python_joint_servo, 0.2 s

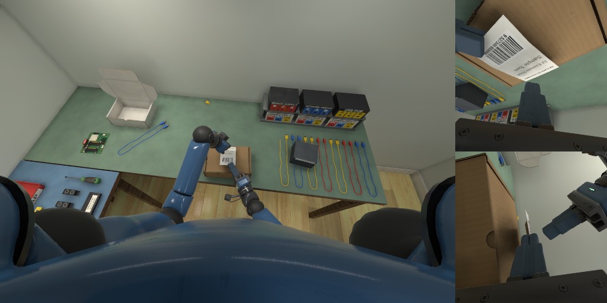R joints -33 -21 85 14 26 78, 425 -16 114, 89 46 0, 0 0 100, 0. L joints -19 6 103 16 -83 -32, 514 2 153, 31 -39 -87, 79 61 0, 0. Torso joints 774. Base. Head 0 62. Camera 94 0 880, 47 0 -88, 0 -100 0
right.servo_j([-0.583, -0.363, 1.486, 0.242, 0.460, 1.357])
right.gripper.move(0.000)
left.servo_j([-0.331, 0.102, 1.793, 0.279, -1.449, -0.551])
left.gripper.move(0.000)
torso.move(0.774)
base.move(0.000, 0.000, 0.000)
head.move(0.000, 1.080)

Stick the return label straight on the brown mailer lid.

right.servo_j([-0.598, -0.333, 1.400, 0.261, 0.519, 1.345])
left.servo_j([-0.332, 0.094, 1.759, 0.280, -1.408, -0.562])
